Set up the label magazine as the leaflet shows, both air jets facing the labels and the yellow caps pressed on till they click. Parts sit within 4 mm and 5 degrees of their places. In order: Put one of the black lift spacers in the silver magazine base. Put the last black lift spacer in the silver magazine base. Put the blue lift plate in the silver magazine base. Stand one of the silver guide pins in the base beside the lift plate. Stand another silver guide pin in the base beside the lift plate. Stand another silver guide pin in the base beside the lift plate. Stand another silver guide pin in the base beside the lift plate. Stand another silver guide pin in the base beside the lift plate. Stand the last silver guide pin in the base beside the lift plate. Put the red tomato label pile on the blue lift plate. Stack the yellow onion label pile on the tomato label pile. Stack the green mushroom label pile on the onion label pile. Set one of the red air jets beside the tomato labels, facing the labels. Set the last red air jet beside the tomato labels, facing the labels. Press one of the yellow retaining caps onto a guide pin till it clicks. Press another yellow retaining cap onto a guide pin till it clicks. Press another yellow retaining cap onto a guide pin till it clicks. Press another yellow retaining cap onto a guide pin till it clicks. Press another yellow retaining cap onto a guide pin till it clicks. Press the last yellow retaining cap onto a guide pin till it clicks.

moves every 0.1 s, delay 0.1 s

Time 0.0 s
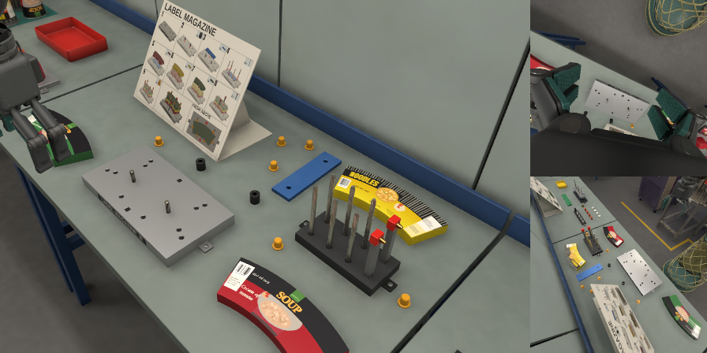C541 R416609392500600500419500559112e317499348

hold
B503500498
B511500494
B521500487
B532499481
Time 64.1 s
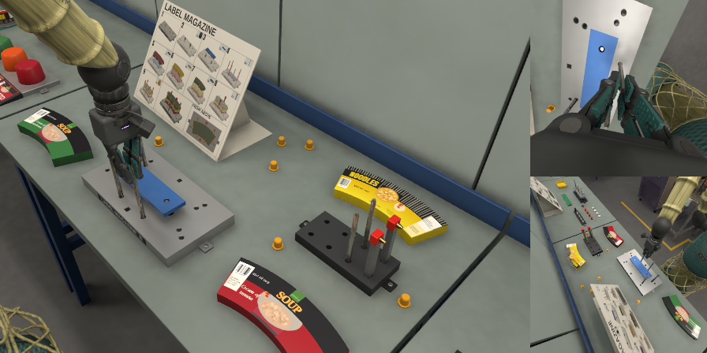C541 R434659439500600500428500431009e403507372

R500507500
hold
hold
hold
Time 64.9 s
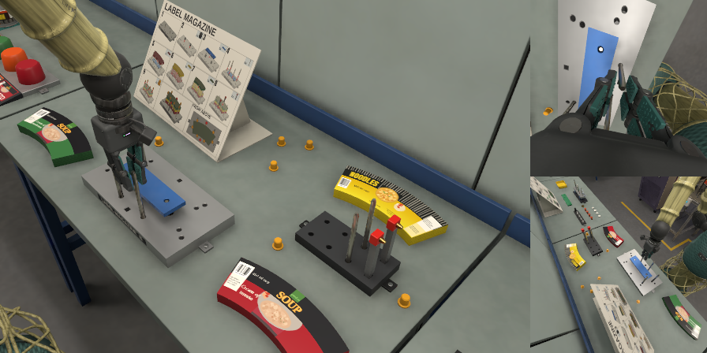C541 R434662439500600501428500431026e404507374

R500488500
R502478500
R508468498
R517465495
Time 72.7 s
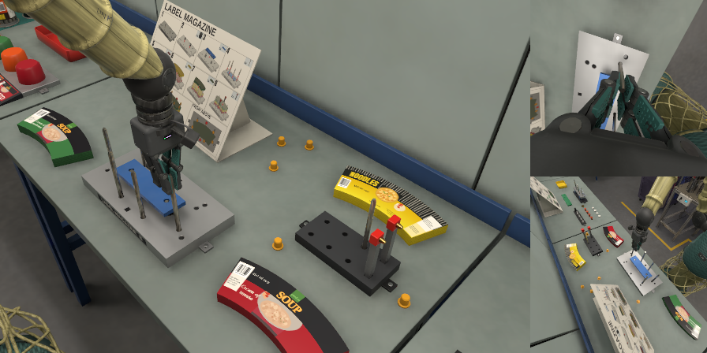C541 R455658430500600500428500431009e413512360

R500511501
R500507501
hold
R499500500
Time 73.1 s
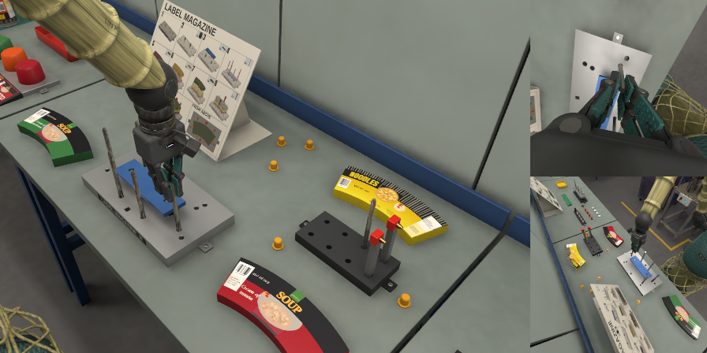C541 R455662430500600500428500431009e415513363

hold
R500500500
hold
hold
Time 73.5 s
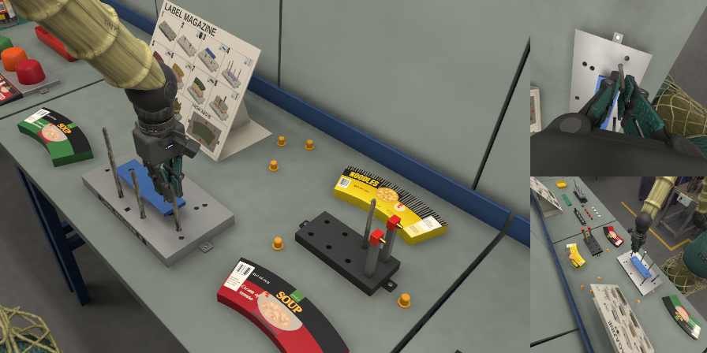C541 R455662430500600500428500431009e415513363

hold
hold
hold
R500499500500500500517
hold
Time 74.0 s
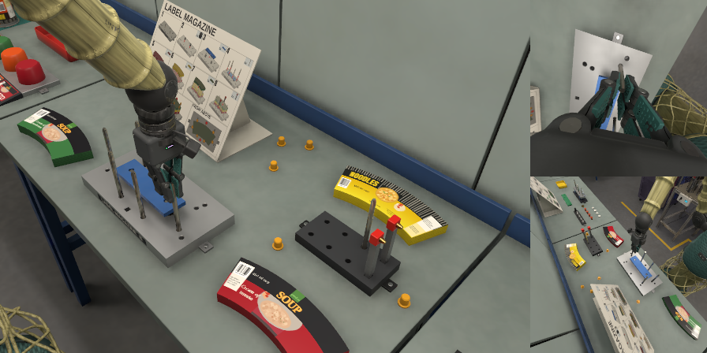C541 R455662430500600501428500431009e415513363

R500498500
R500495500
R500486500
R501476500
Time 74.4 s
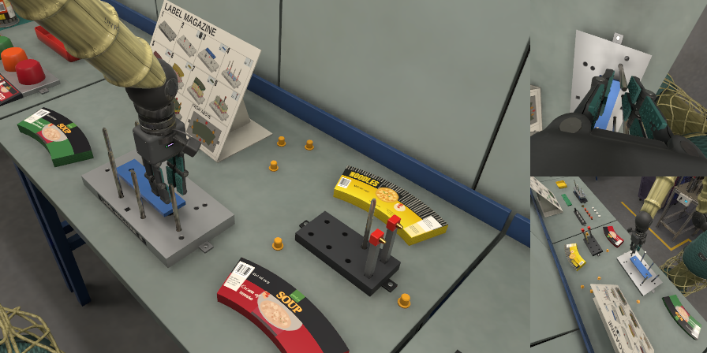C541 R456659429500600501428500431026e414512360

R509467499
R519464498
R533471497
R544481496
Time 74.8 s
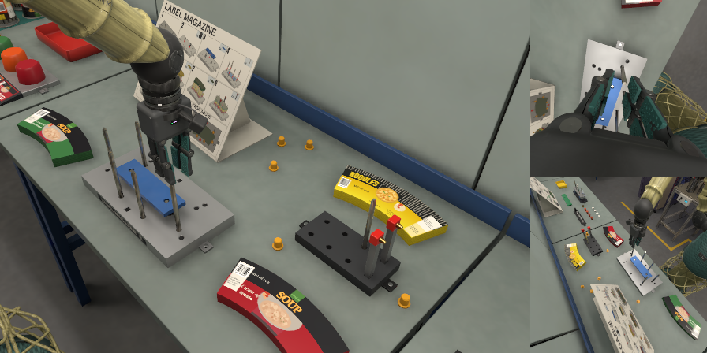C541 R461646429500600501428501431026e411511353

R551490495
R555494495
R556496494
R556496494
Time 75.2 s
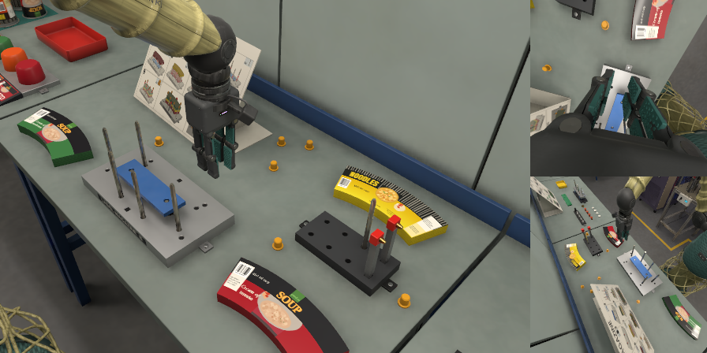C541 R487642426499600501428500431026e422518349

R555497494
R555496494
R555496495
R556496495
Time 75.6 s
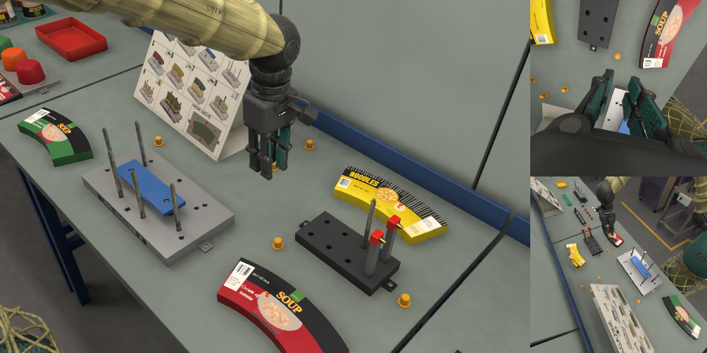C541 R508640423499600500428500431026e430524350

R555497495
R555497494
R554498495
R551502496
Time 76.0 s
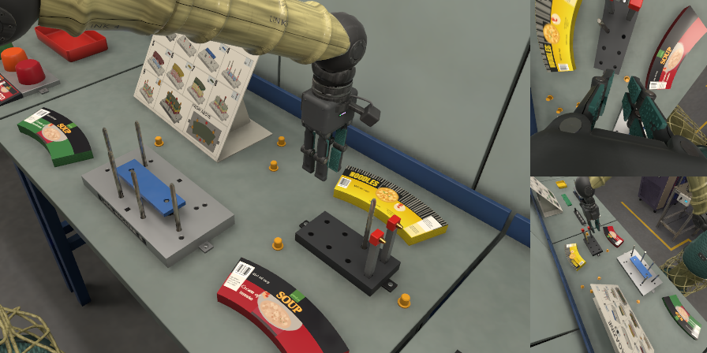C541 R532639420499600500428499431026e442534353

R545513496
R537525497
R524533498
R512536500
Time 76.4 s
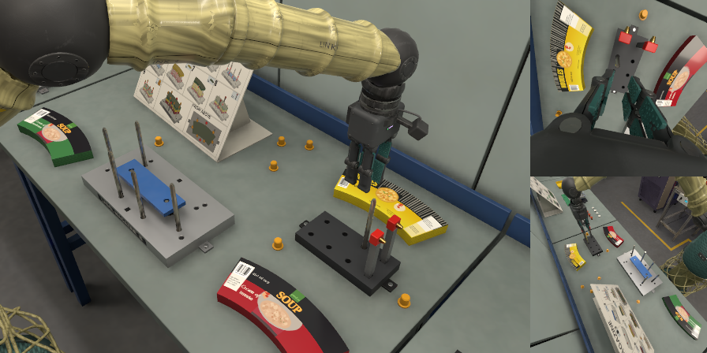C541 R550646418499600500428499431026e452547359

R503532501
R500527501
R499522501
R499516501
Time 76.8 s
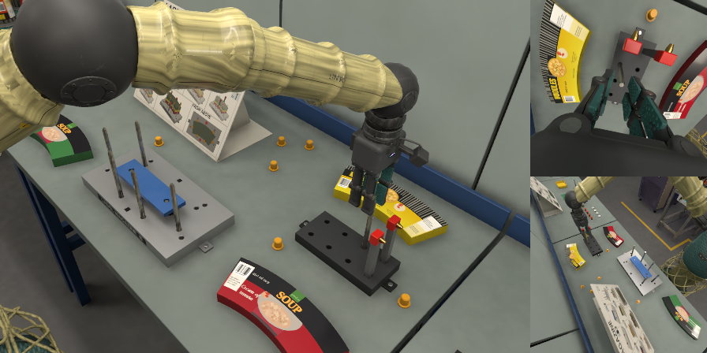C541 R552659418500600500428500431026e457554361

R499508501
R499502500
hold
hold
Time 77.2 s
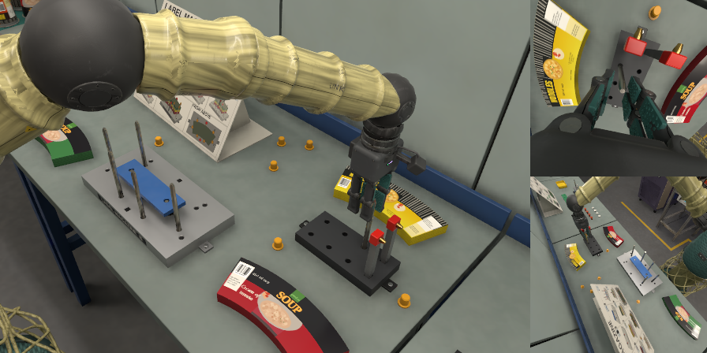C541 R552662418500600500428500431026e458555361

hold
R498500500
R497500500500500500474
hold
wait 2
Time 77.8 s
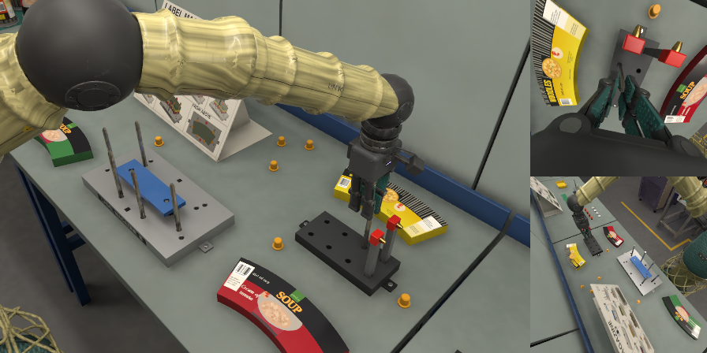C541 R551662418500600500428500431009e458555361

R500497500
R499488500
R498478501
R494472502
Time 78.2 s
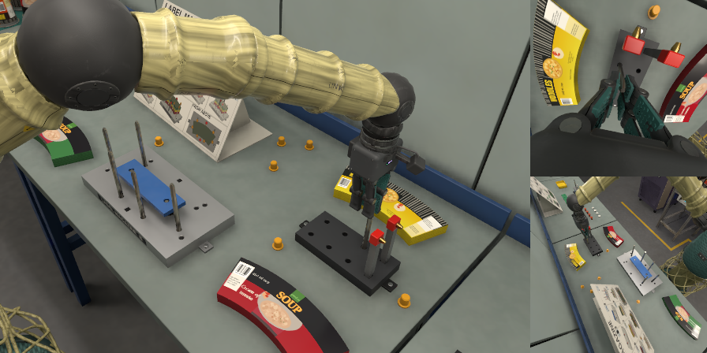C541 R552661418500600500428500431009e458554361

R488472504
R476481508
R464489512
R455494515e481476494
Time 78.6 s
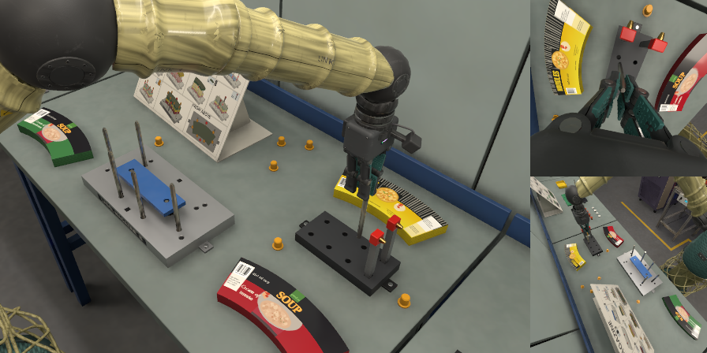C541 R544651420500600500428500431009e450544359

R450494516
R448494517
R446494517
R447494517
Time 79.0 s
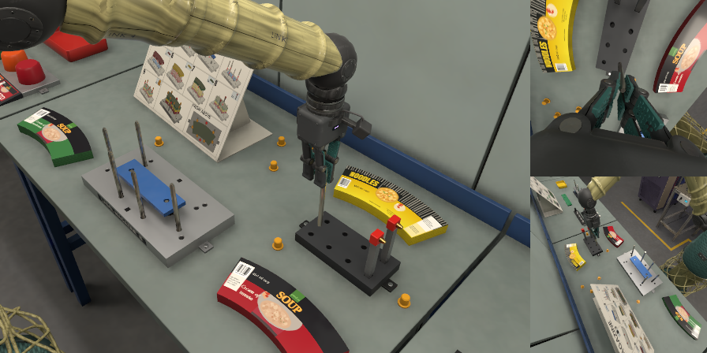C541 R523648428501600500428501431009e441533358

R448494517
R448495517
R447495517
R447494518
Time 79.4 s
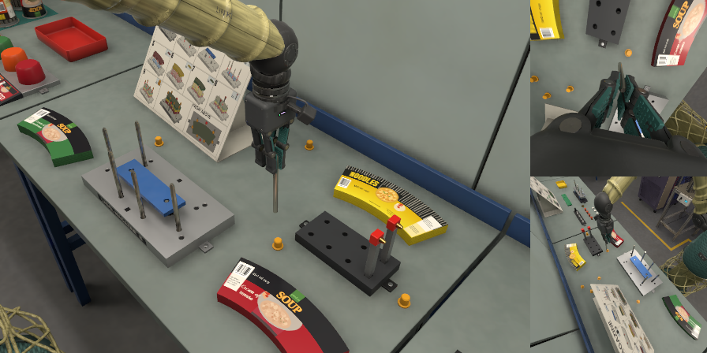C541 R500646435501600500428501431009e430523360

R447494517
R448495517
R449495517
R454497516
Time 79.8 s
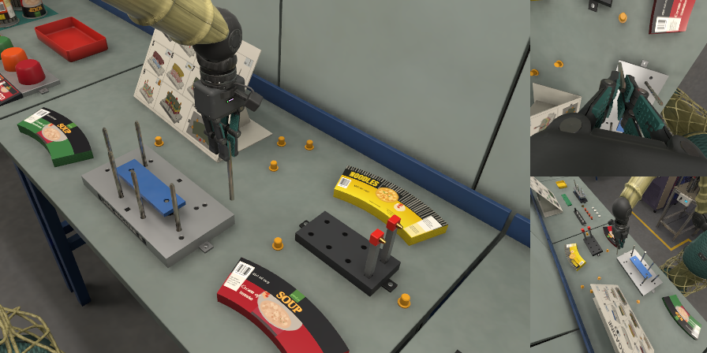C541 R480644441501600500428501431009e421517363

R459500514
R471509510
R483517506
R493519503500499501500
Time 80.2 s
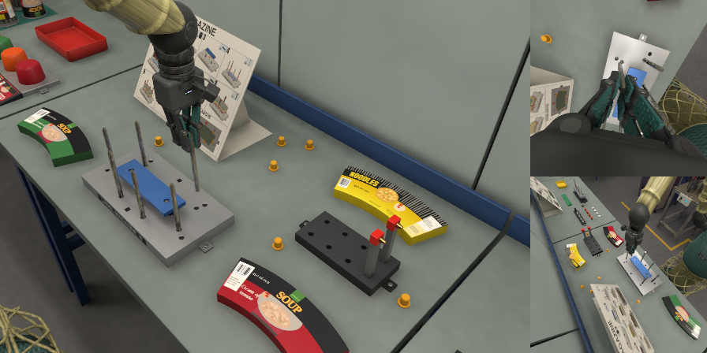C541 R463645447501600500428501431009e414512368

R498515501
R499507500
hold
R500499500
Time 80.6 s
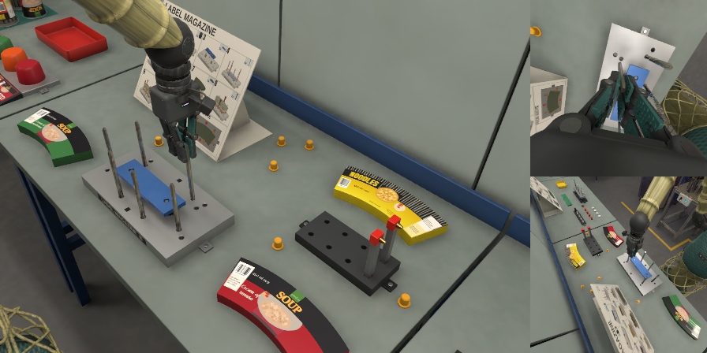C541 R461652448500600500428500430009e416514371

hold
hold
hold
hold
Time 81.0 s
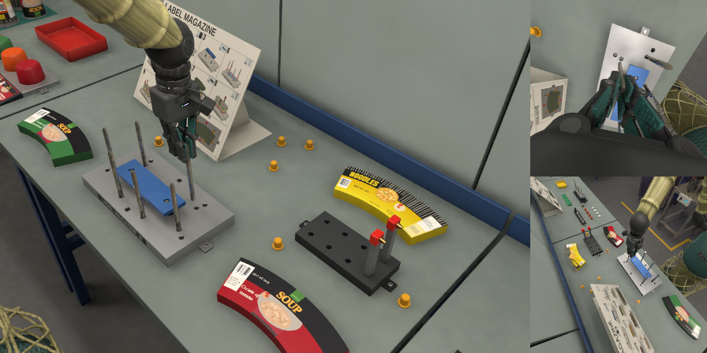C541 R461652448500600500428500430009e416514371

R502504497
R505508494
R505509495
R503507497
R500507499
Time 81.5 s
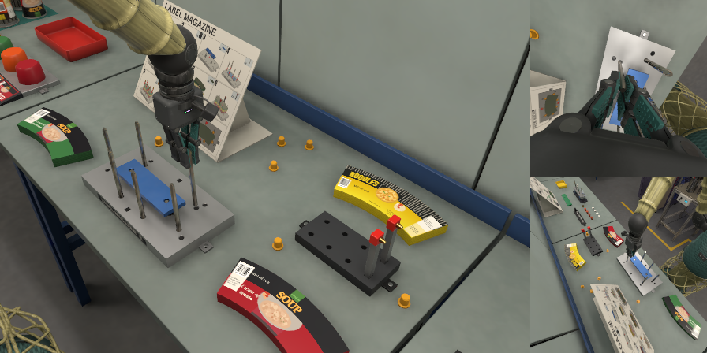C541 R463654446499600500429500430009e418515371

R499509500
R500512500
R500513500
R500510501500500499500
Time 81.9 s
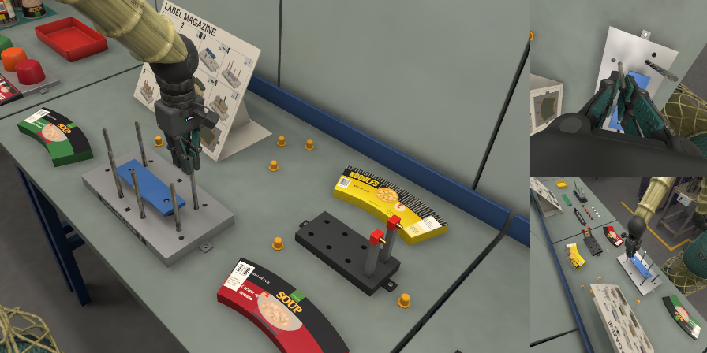C541 R463659446500600500428500430009e420516373

R499507500
R499503500
hold
hold
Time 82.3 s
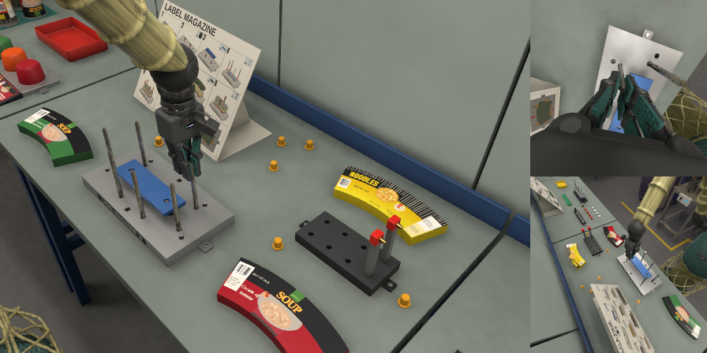C541 R463662446500600500428501430009e421517375

hold
R500499501500500500517
R500498501
R499498500
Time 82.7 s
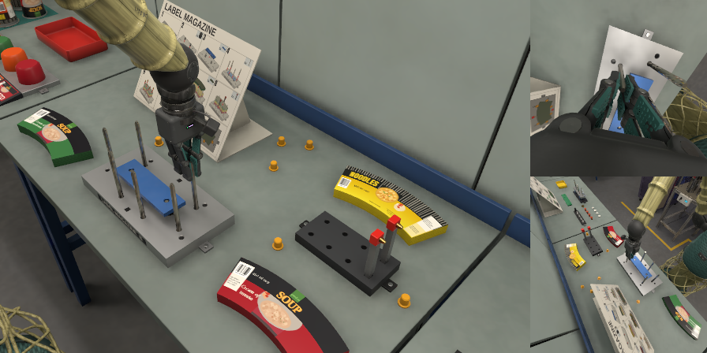C541 R463662446500600500428501430021e421517375

R499496500
R500488500
R502478498500500500540
R508470493500500500540
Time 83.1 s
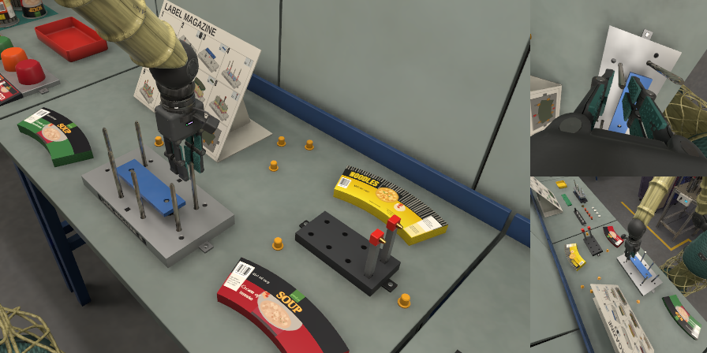C541 R463660446500600500428501430026e420516373

R515467487500500500540
R523474479500501500540
R528485473499501500540
R530498469499500500526
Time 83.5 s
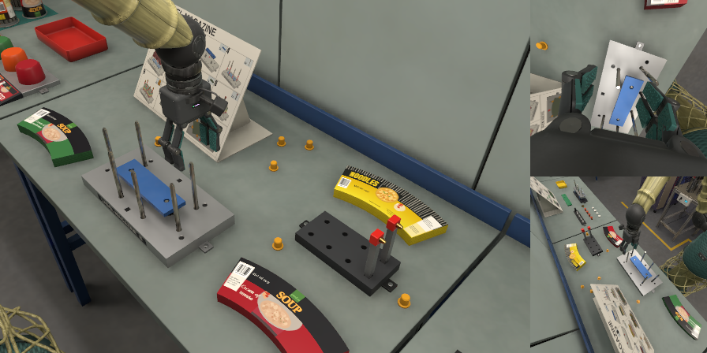C541 R470646439500600501428501431098e417514360

R530509466500500500500
R531515463
R531516461
R529517460499501500500
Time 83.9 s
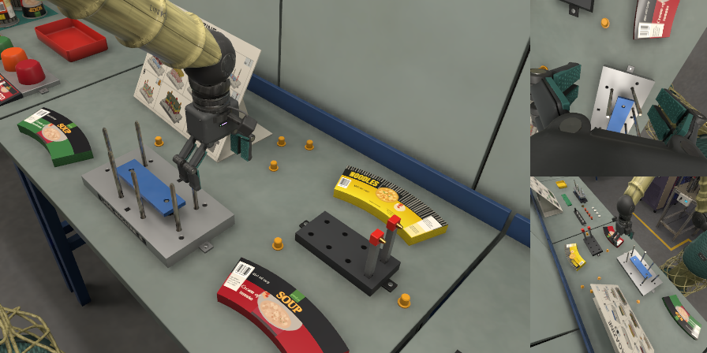C541 R482649426500600501428501431112e422518352

R527516460
R527516459
R527516458
R526517458
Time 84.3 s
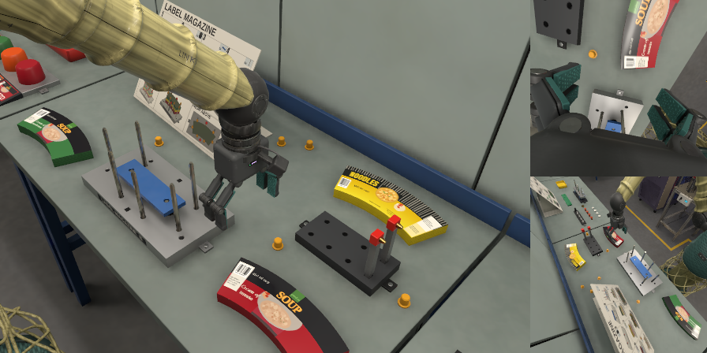C541 R494657408500600500427500431112e428524341

R527517459500501499500
R526516460
R526516459
R525515462
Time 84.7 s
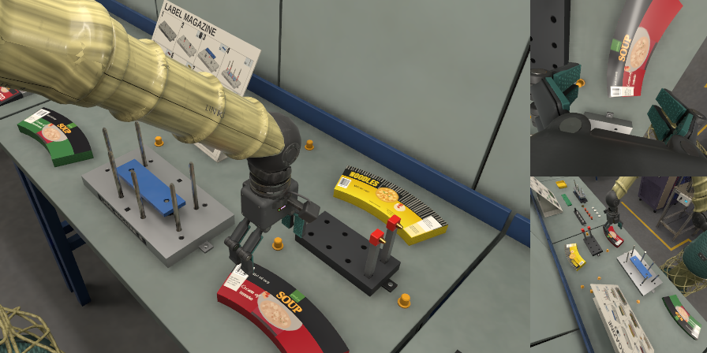C541 R506664390500600501427500432112e433531331

R523513468
R516508478
R509504488
R503501496
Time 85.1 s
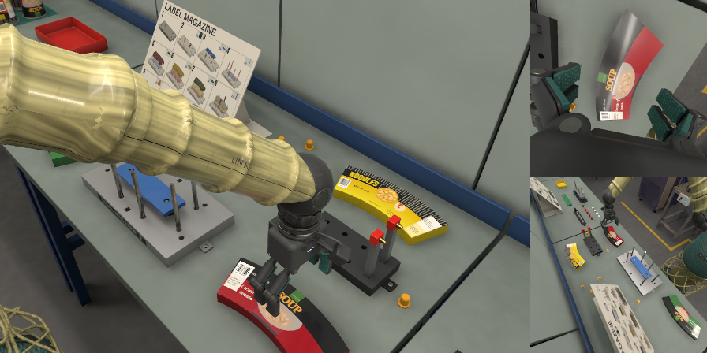C541 R516670375500600501427500432112e437537323

hold
hold
hold
hold
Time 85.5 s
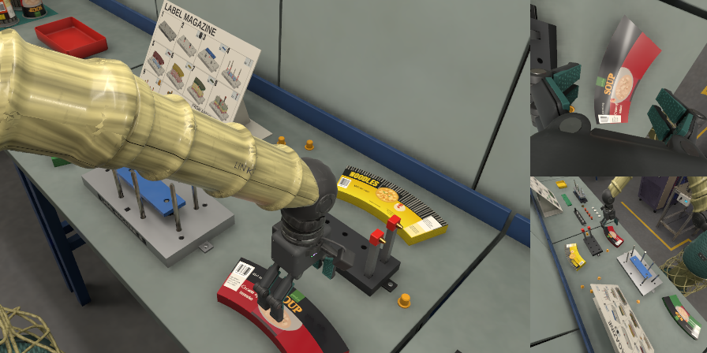C541 R517671374500600500427500432112e437538323

hold
R499499501
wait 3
R497505502
R495513504
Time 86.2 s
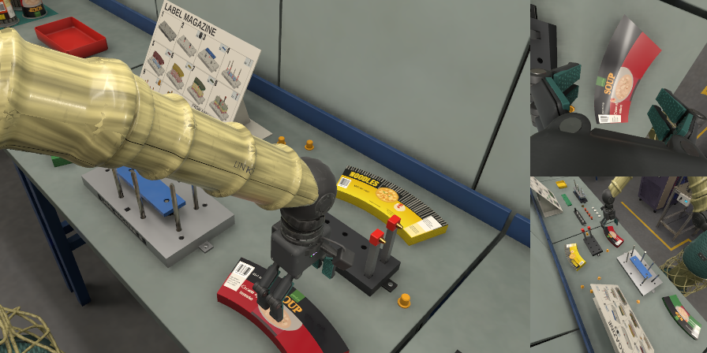C541 R516671374500600500427500432112e437538323

R491523507
R489529510e512509510
R490530509
R493528506
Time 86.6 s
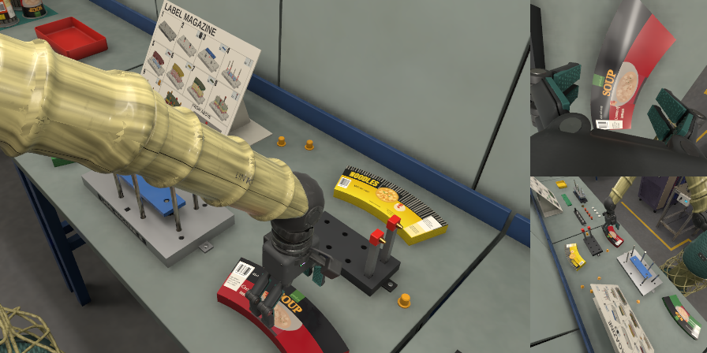C541 R513681378500600500427500432112e441540326

R496526503
R498523502
R499518501
R500511500
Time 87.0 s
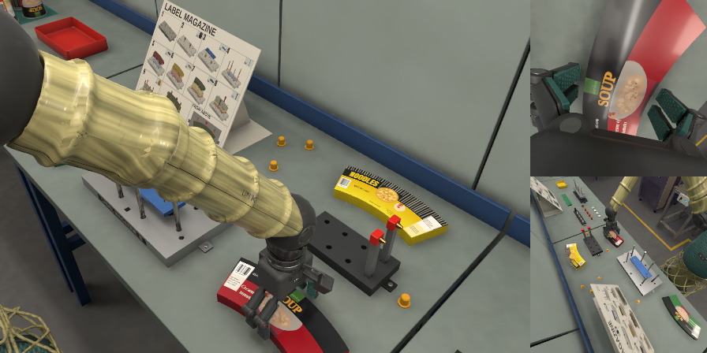C541 R511692379500600500427500432112e446545331

R499504500
hold
hold
hold
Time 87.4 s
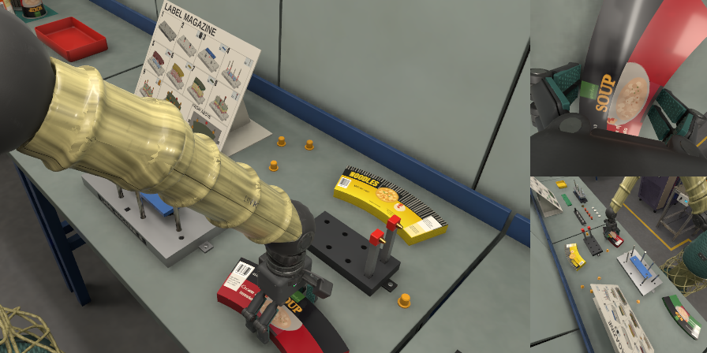C541 R511694379500600500427500432112e448546331

R500500500500500500472
hold
hold
hold
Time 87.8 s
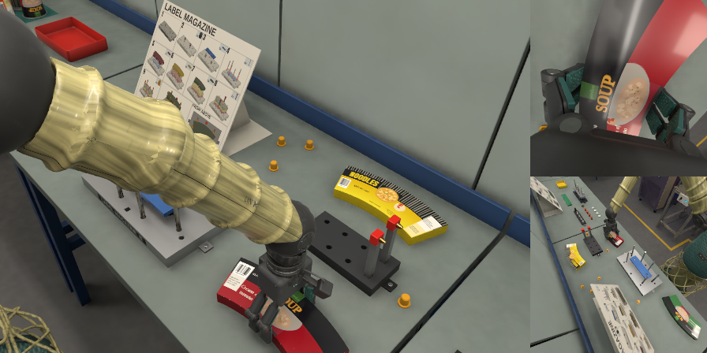C541 R511694378500600500427500432098e448546331

R500498501
R499489502
R497477503
R490464509
R484457516
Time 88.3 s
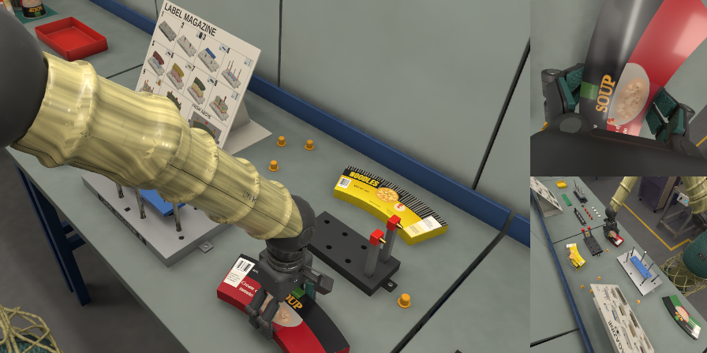C541 R511690379500600500427500432098e445544331

R480454522
R477455524
R477455524
R477455523
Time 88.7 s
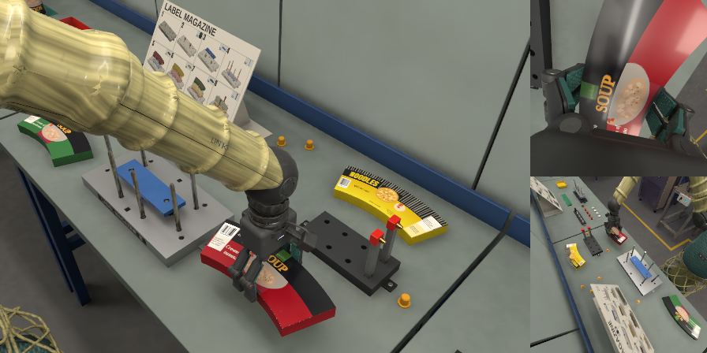C541 R502670389501600500427501432098e432529332

R477456524
R476460526e477481503
R473468528e481484508
R469477532e483485514
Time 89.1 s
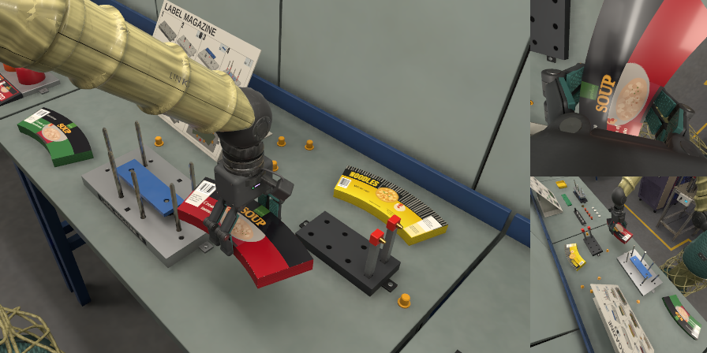C541 R492652399501600500427501432098e421520335

R467482536e484486518
R464483538e484486520
R463482539e484486521
R463483538e484487521
